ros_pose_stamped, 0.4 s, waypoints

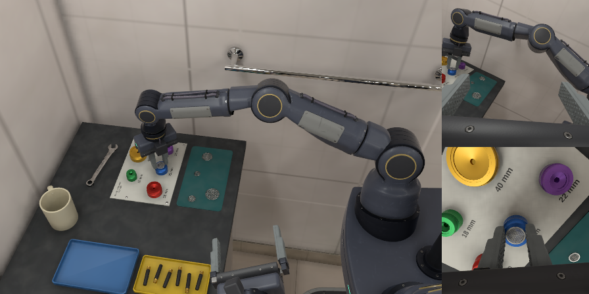R 681 -319 40, 0 0 -100, -86 -52 0, 25. L 438 91 303, 6 -100 -7, -95 -8 30, 110. Camera 468 543 1076, 2 -67 -75, -100 -3 -1
right_pose: {position: {x: 0.6813, y: -0.3187, z: 0.0400}, orientation: {x: -0.871, y: 0.492, z: 0.000, w: 0.000}}
right_gripper: {position: 0.0246}
left_pose: {position: {x: 0.4383, y: 0.0905, z: 0.3029}, orientation: {x: 0.603, y: -0.414, z: 0.420, w: 0.537}}
left_gripper: {position: 0.1100}

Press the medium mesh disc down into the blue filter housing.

right_pose: {position: {x: 0.6813, y: -0.3186, z: 0.0392}, orientation: {x: -0.871, y: 0.492, z: 0.001, w: -0.001}}
right_gripper: {position: 0.0286}
left_pose: {position: {x: 0.4385, y: 0.0903, z: 0.3029}, orientation: {x: 0.603, y: -0.414, z: 0.421, w: 0.537}}
